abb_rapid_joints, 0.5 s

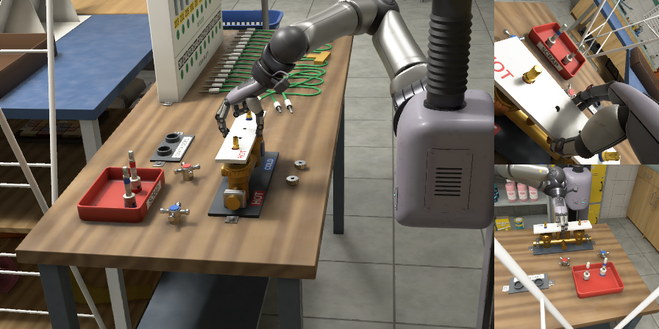R joints 149 63 55 132 -93 -73 67, 424 -146 918, 0 0 -100, 100 -2 0, 53, tips 12 8 105, 20 73 105, 6 73 105, -9 36 47. Torso joints 595. Base. Camera 168 1147 1495, 17 -88 -44, -99 -16 -6
MoveAbsJ [148.7,63.1,54.7,131.7,-93.5,-72.6,67.4], vmax, fine, tool0;
g_MoveTo 52.6;
Set_thumb [12.2,7.6,104.7];
Set_index [19.7,72.7,105.3];
Set_middle [5.5,72.9,104.9];
Set_ring [-8.6,36.0,46.9];
Set_torso [595.2];
Set_base [0.0,0.0,0.0];

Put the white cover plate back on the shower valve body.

MoveAbsJ [147.7,63.5,53.3,133.1,-96.0,-71.4,68.9], vmax, fine, tool0;
g_MoveTo 37.9;
Set_thumb [13.4,29.9,101.6];
Set_index [18.8,60.6,104.5];
Set_middle [5.3,61.0,102.9];
Set_ring [-8.6,36.0,46.8];
Set_base [-0.1,-0.1,0.0];
